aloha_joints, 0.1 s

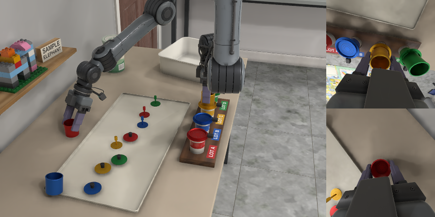R joints 17 -6 -29 50 -8 -37 0, 526 26 41, 40 30 -87, 61 -80 0, 51. L joints 4 25 -105 111 30 -86 50, 10 13 118, 0 0 -100, -39 -92 0, 56. Torso joints 557. Base. Camera 325 1236 830, -10 -85 -52, -99 12 -1
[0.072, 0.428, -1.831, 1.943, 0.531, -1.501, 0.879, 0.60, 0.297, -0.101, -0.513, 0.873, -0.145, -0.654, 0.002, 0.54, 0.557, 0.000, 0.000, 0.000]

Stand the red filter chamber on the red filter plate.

[0.072, 0.428, -1.833, 1.941, 0.532, -1.501, 0.881, 0.72, 0.295, -0.101, -0.514, 0.873, -0.144, -0.653, 0.002, 0.47, 0.556, 0.000, 0.000, 0.000]
